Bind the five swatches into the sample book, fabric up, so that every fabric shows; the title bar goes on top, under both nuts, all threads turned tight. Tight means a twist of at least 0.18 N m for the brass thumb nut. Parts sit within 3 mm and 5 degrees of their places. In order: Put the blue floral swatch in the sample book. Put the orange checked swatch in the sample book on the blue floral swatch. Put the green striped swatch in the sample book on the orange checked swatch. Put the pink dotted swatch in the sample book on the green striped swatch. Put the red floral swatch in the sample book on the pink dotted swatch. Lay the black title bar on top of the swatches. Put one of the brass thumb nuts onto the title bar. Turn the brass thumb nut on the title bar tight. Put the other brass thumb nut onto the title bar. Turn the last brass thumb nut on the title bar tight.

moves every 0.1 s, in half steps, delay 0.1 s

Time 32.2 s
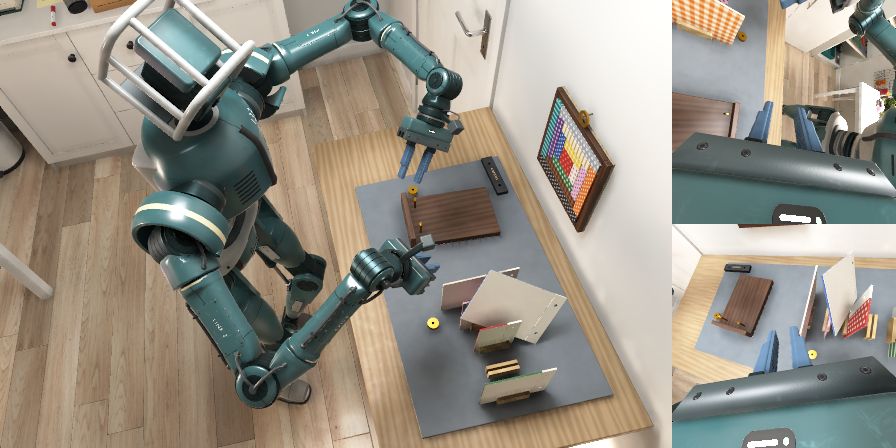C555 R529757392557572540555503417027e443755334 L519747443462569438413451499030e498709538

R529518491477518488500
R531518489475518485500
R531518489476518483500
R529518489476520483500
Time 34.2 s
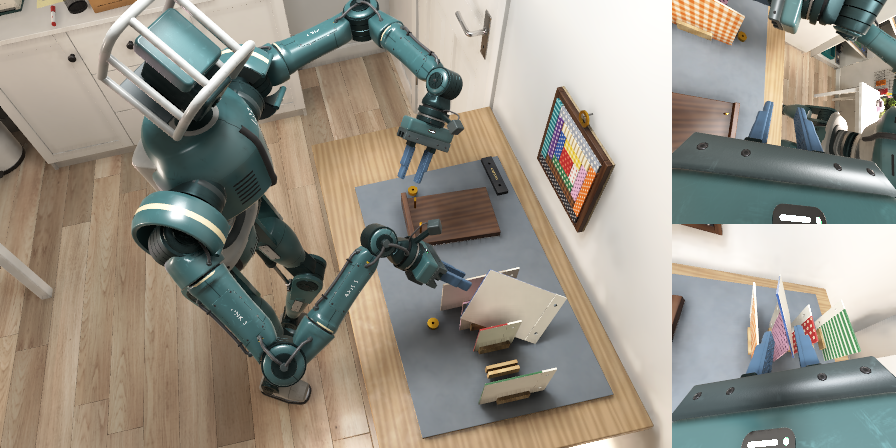C555 R547768386580558483516452414021e452759346 L519747443462569438413451499030e498709538

R549530489
R541528490
R529520493
R515510495
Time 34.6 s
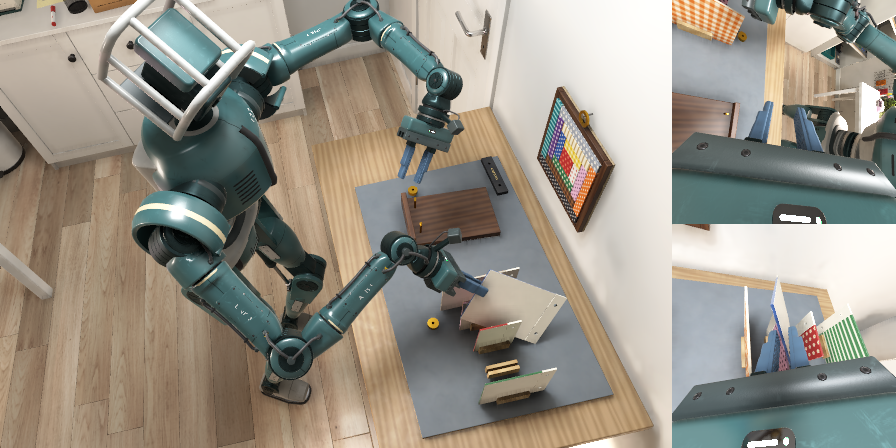C555 R556774384579558482516452414014e454760349 L519747443462569438413451499030e498709538

hold
R500500502502500500500
R500500502502500500486
R500500500
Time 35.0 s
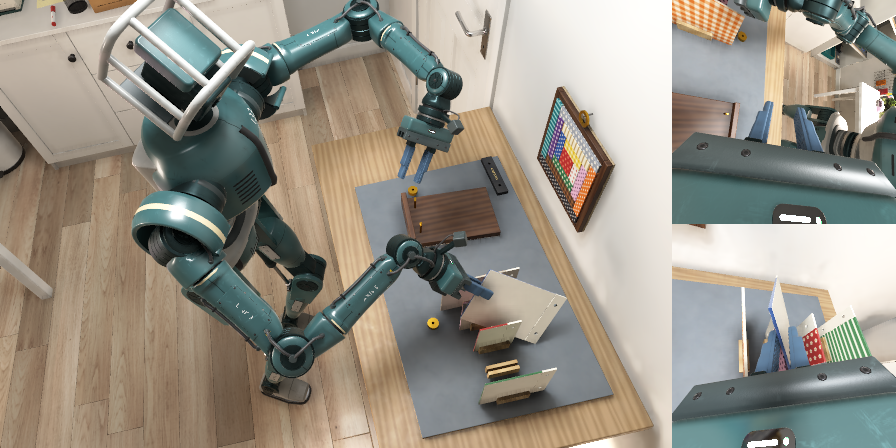C555 R557775383580558482516452414014e455760349 L519747443462569438413451499030e498709538

hold
hold
hold
hold
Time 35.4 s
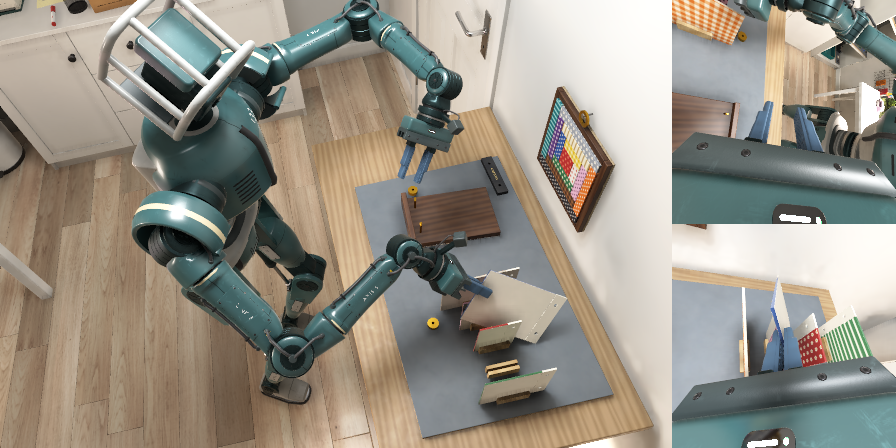C555 R557775383580558483516452414003e454760349 L519747443462569438413451499030e498709538

R500486504
R499472508
R499454514
R496442518
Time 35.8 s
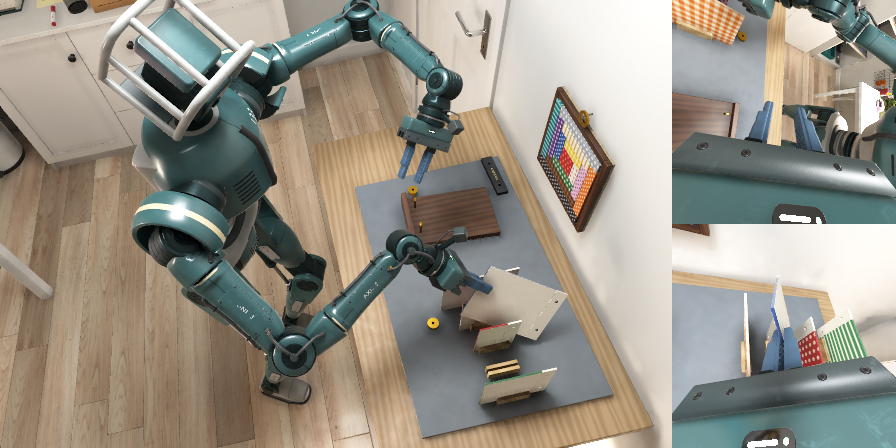C555 R557771385579558483516452414003e456759350 L519747443462569438413451499030e498709538

R494424523e528470505
R493412527e533462509
R491406531e537460516
R487406533e536460520
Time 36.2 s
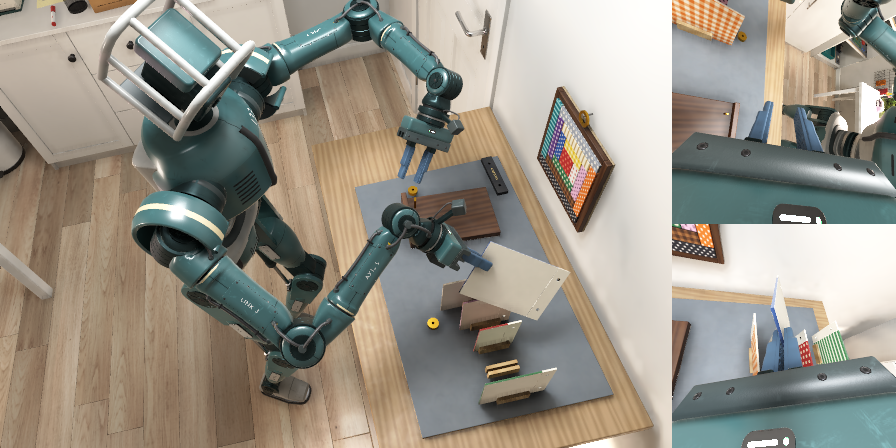C555 R556751391579558483516452413003e463750352 L519747443462569438413451499030e498709538

R478408536e534460522
R470414539e532460523
R453434545504494502500
R440458552509486507500
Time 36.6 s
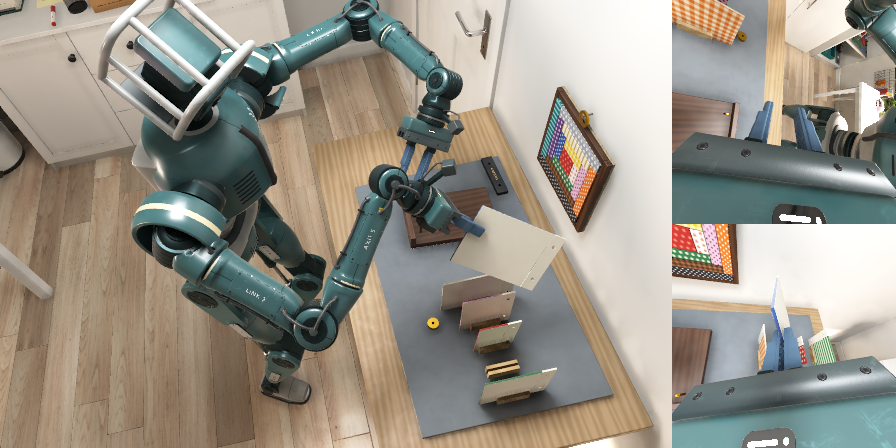C555 R550734399579559484517453413003e469744356 L519747443462569438413451499030e498709538

R439492548517476512500
R443522542522466518500
R452538535526462521500
R457540530528462521500
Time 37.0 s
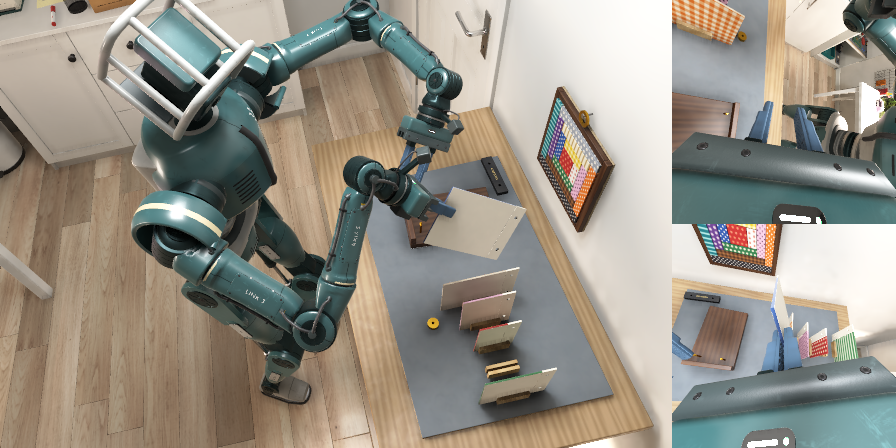C555 R536735410571569513543471414003e467748356 L519747443462569438413451499030e498709538

R461540526526462521500
R463540526526462521500
R465540525526462521500
R466540523526462521500
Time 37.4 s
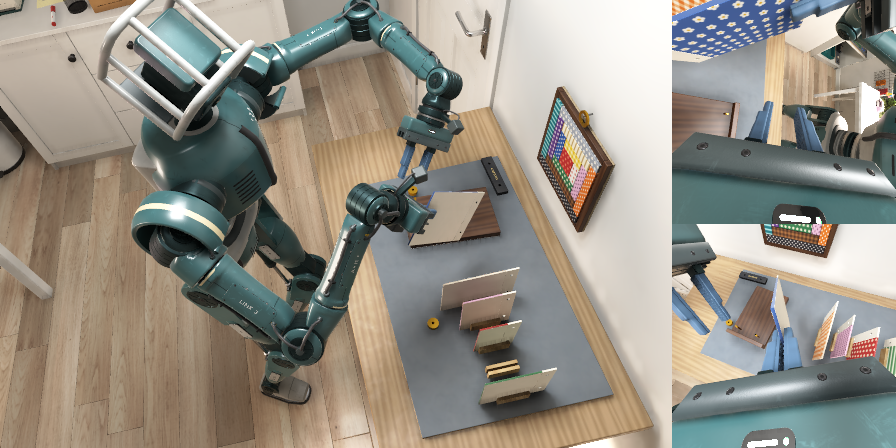C555 R528742415554573542566494426003e462755354 L519747443462569438413451499030e498709538

R465538525526462521500
R465536525526464521500
R467536525526464521500
R467538525526462521500
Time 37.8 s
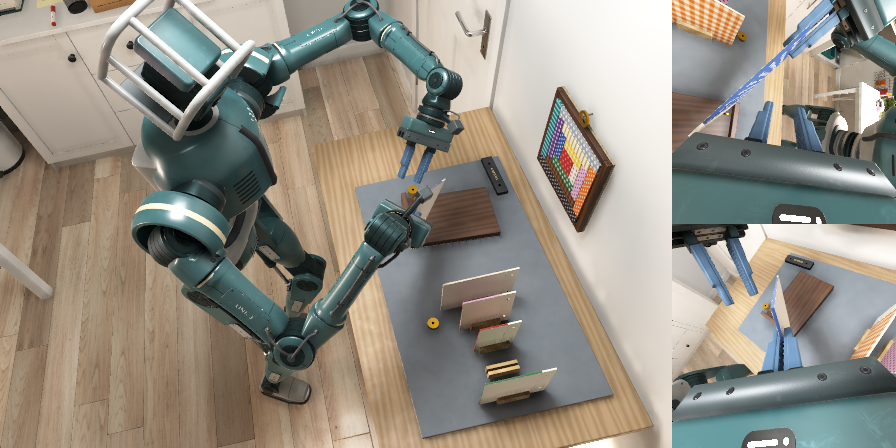C555 R520752421523566571585522452003e456763355 L519747443462569438413451499030e498709538

R467538527526462521500
R467538531526462521500
R468536537526464519500
R472532541522468516500
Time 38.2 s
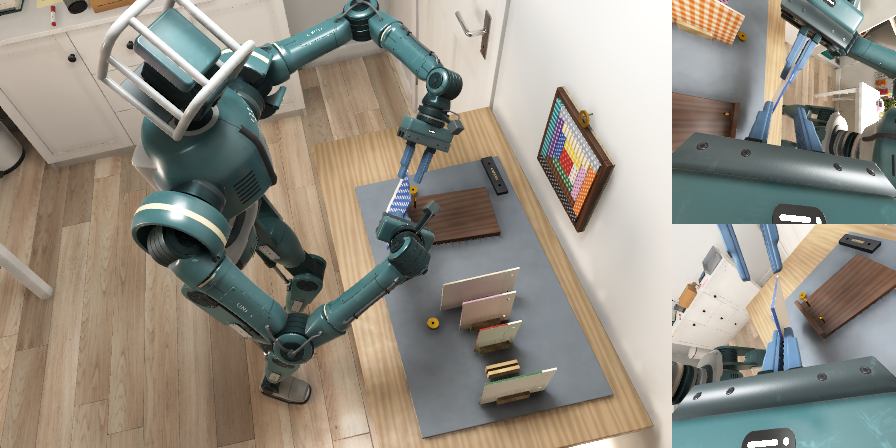C555 R513759427494553585590540481003e454767359 L519747443462569438413451499030e498709538

R480520536517476514500
R489508527509486509500
R497502514504494502500
R500500504
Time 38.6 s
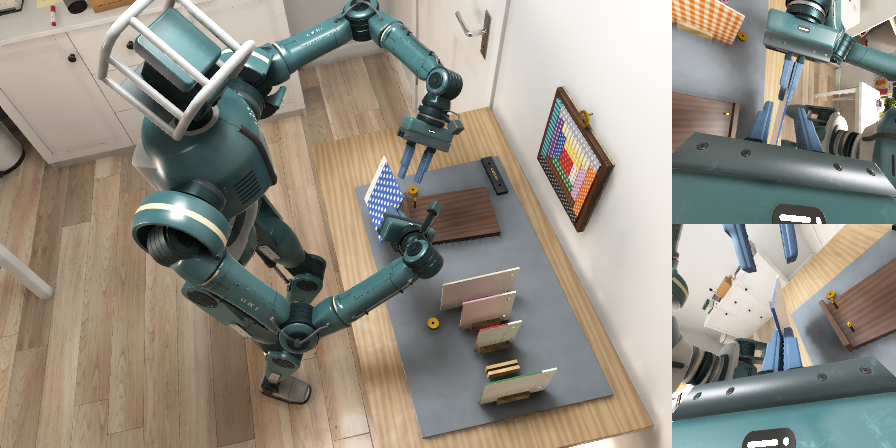C555 R509763434476542588587549500003e456770366 L519747443462569438413451499030e498709538

R500498500500500500500
hold
R500500500
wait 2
L493508491500500498494
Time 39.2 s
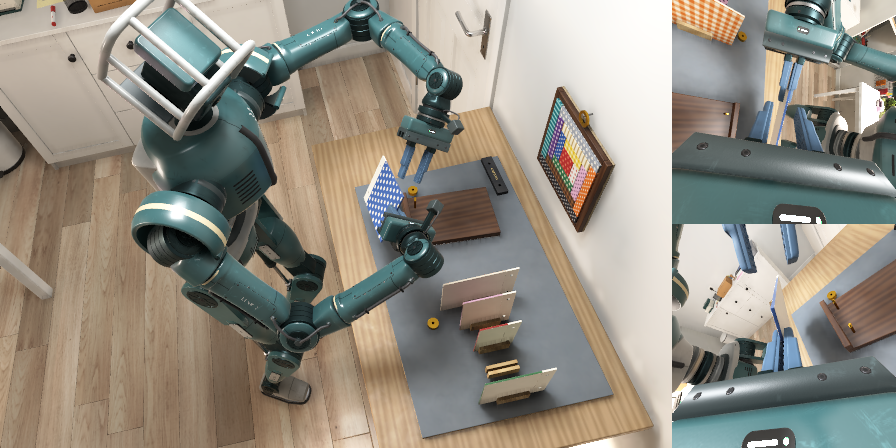C555 R509763434476542588587549500003e456769367 L519747443462569438413451499030e498709538

L484516480500500496483
L475526469
L474534463500500498500
L479532468
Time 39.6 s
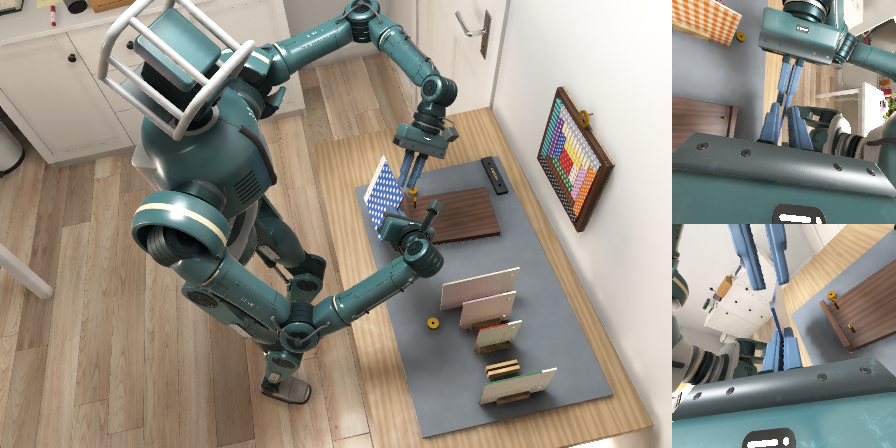C555 R509763434476542588587549500003e456769367 L515751438463570439412452499013e500711536

L486524478
L493512489
hold
L500500500
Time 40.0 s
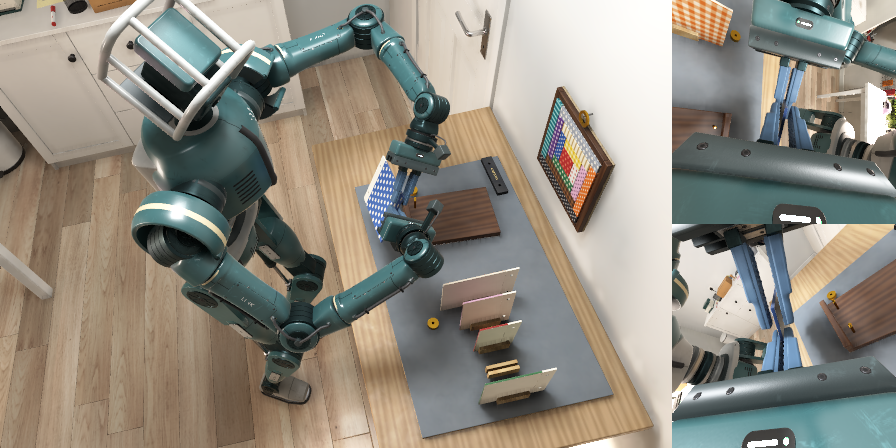C555 R509763434476542588587549500003e456769367 L512755434463570439412453499013e501712534

L500500500500498500487
hold
hold
hold
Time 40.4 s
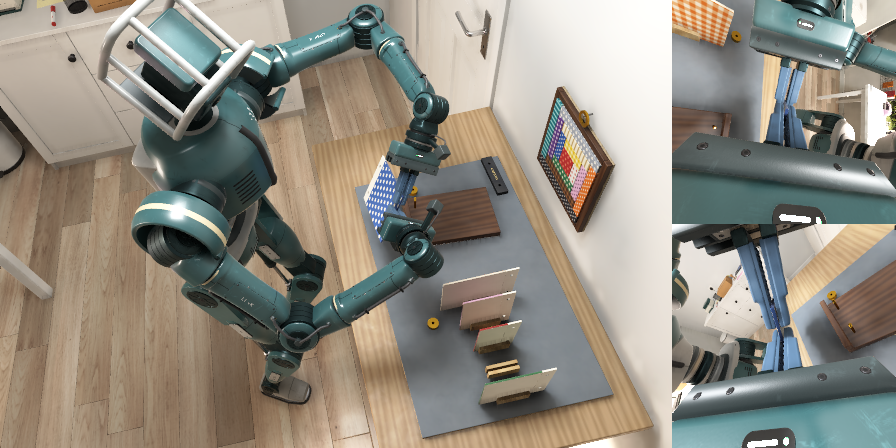C555 R509763434476542588587549501003e456769367 L512755434464570438412453498003e500712534

hold
hold
R500500500500500500519
hold
hold
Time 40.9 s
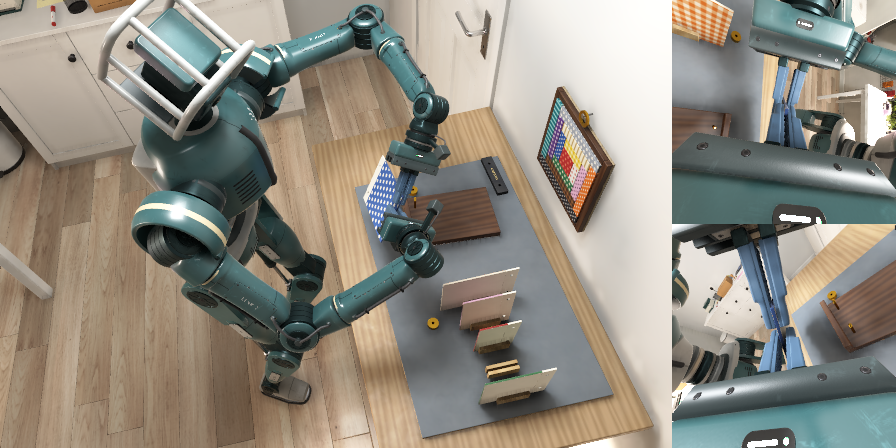C555 R509763434476542588587549501017e456769367 L512755434464570438412453498003e500712534

hold
R503498494500500500508 L503502506
R506492483 L506504517496496504500
R512484463500504500500 L519510528491486509500
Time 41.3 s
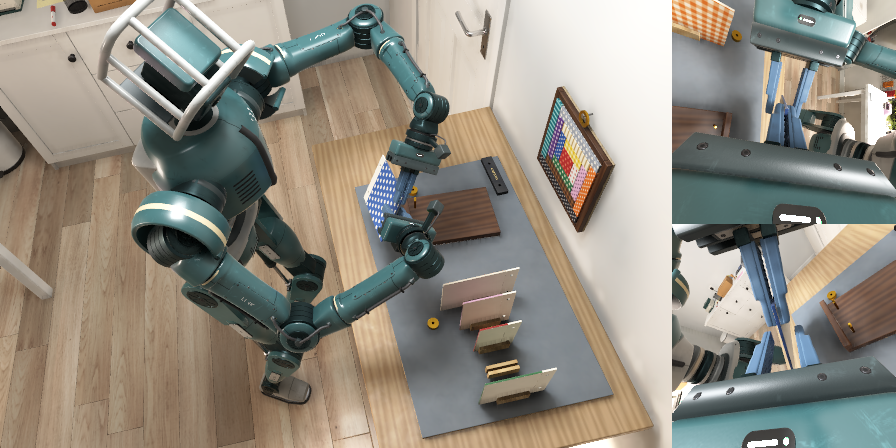C555 R510762433476542588587549501030e456769366 L513756435464569437412452498003e500713536

R518478442498508500500 L538518540484478516500e477526544
R521488432492520495500 L552522545480472522500
R520510438487534491500 L558524542477468524500
R517526448485544488500 L558524538475464524500
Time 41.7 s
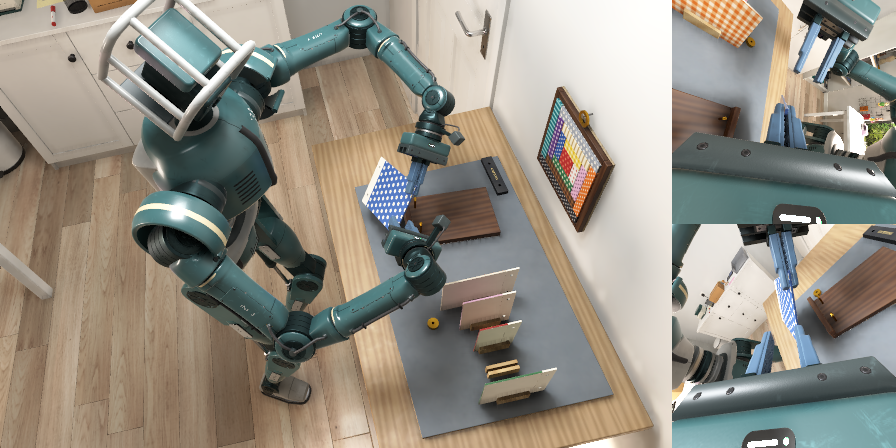C555 R514760421487546588588546488030e455767360 L522760444468556423421440490003e496718543

R517532453485546486500 L557524536475464526500e471558529
R518536460485546486500 L555522534475466526500e472564521
R518536464485546488500 L555522532475466526500e473566513
R516534463485546488500 L557522530477464526500e471564509
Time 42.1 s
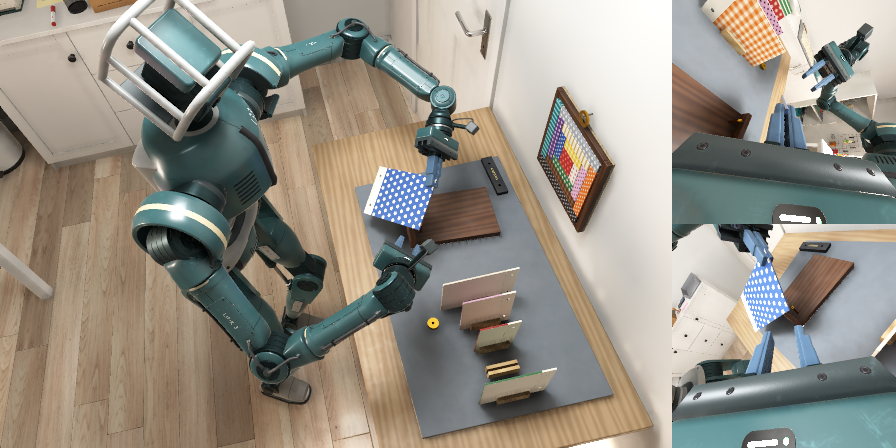C555 R518768410527557578580533449030e439773351 L536765452484532406440422484003e488734550

R516534463485548486500 L557524532477464526500e472564503
R516534463485548486500 L557524532475466526500e472560499
R516534463485546488500 L557526532475466526500e475558493
R516538461485546488500e454526517 L561530532475464526500e475560485
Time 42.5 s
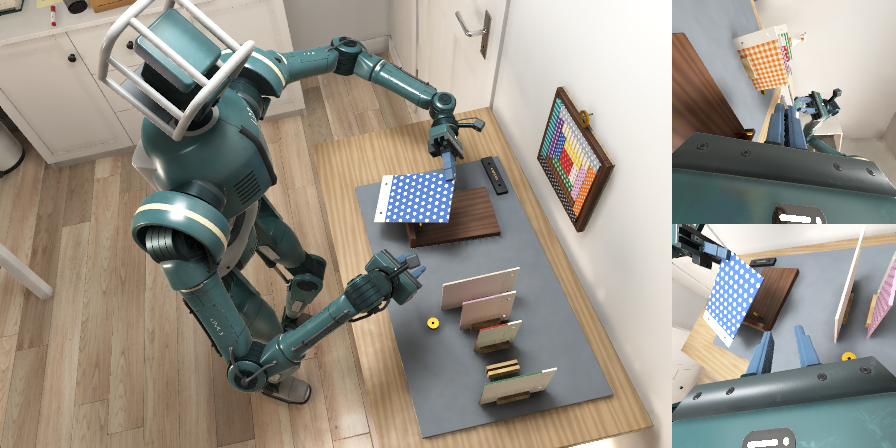C555 R521775402554560559561520423030e430777349 L547770459503515401458410485003e484745550

R518540460485546486500e455530528 L565534535475464524500e476560477
R520540460485546486500 L565538537477466524500e479562468
R522542462485544488500 L563544537479470524500e484562458
R523538470489534491500 L549544529484476516500e490550457
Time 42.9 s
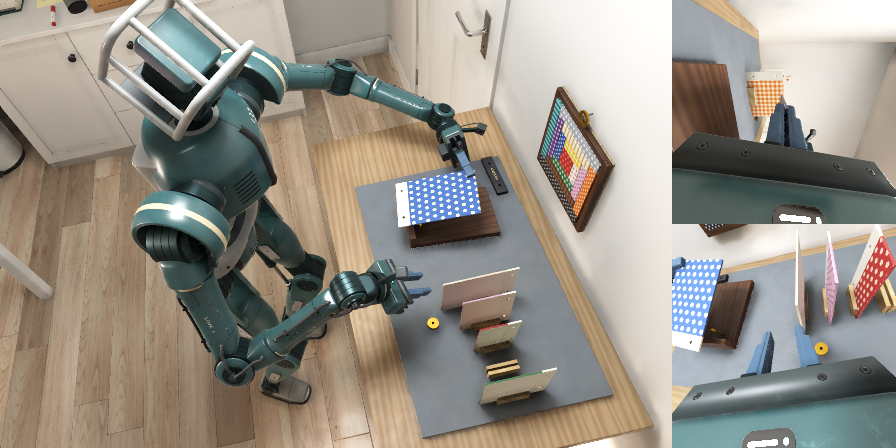C555 R526785392577559525528504404030e419785357 L563778468529498404481402496003e478762543

R522530482492522495500 L530536517491486509500e496532463
R515518491496510498500 L514522505e500518476
R506508499 Le501508490
hold
